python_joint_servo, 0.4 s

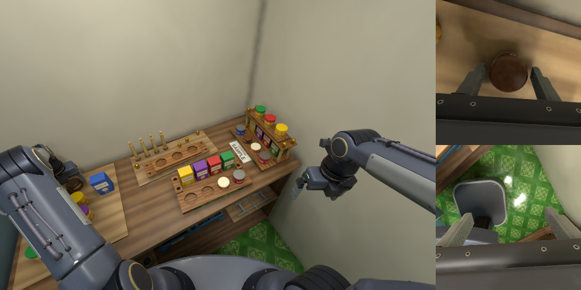R joints -22 -7 -23 120 -25 68 8, 310 -287 233, 0 0 -100, 0 -100 0, 110. L joints 39 48 -18 58 3 52 -11, 455 653 39, 10 9 -99, 64 -77 0, 69. Torso joints 532. Base. Head 1 46. Camera 52 2 726, 69 1 -73, 1 -100 0
right.servo_j([-0.379, -0.120, -0.403, 2.092, -0.430, 1.187, 0.147])
right.gripper.move(0.110)
left.servo_j([0.679, 0.844, -0.318, 1.014, 0.044, 0.903, -0.188])
left.gripper.move(0.069)
torso.move(0.532)
base.move(0.000, 0.000, 0.000)
head.move(0.013, 0.811)

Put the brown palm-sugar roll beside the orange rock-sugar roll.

left.servo_j([0.682, 0.847, -0.318, 1.008, 0.045, 0.909, -0.189])
left.gripper.move(0.042)
